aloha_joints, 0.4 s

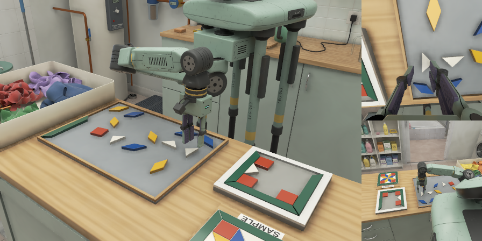R joints 28 107 -69 117 -65 100 90, 547 224 63, 0 0 -100, 8 -100 0, 36. Torso joints 574. Base. Camera 1187 822 576, -62 -64 -46, -72 69 1
[0.486, 1.871, -1.202, 2.040, -1.134, 1.741, 1.572, 0.30, 0.574, 0.000, 0.000, 0.000]

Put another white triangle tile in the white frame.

[0.521, 1.854, -1.213, 2.051, -1.146, 1.743, 1.548, 0.30, 0.575, 0.000, 0.000, 0.000]
